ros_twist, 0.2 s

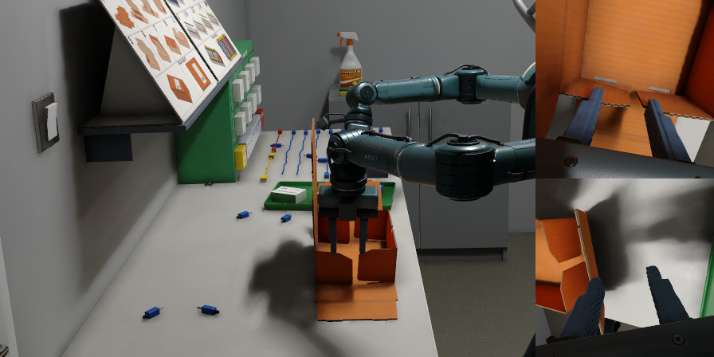R 509 -272 105, 13 50 -86, 13 -86 -49, 45. L 507 117 82, 4 -14 -99, -100 -1 -4, 44. Base. Camera 454 1658 667, 12 -95 -28, -99 -11 -6

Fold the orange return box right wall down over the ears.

right_twist: {linear: {x: 0.003, y: 0.144, z: -0.029}, angular: {x: 0.46, y: 0.02, z: 0.09}}
right_gripper: {position: 0.067}
left_twist: {linear: {x: 0.000, y: 0.000, z: 0.000}, angular: {x: 0.00, y: 0.00, z: 0.00}}
left_gripper: {position: 0.045}
cmd_vel: {linear: {x: 0.000, y: 0.000}, angular: {z: 0.00}}
